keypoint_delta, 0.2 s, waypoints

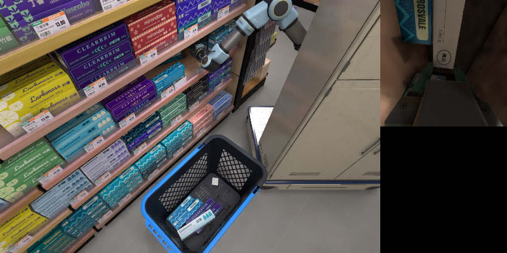R -10 709 1095, -40 9 91, -5 -100 7, 51. Camera 1402, -1 81 59, 100 1 0

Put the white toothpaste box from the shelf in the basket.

R500500500501517499499482501
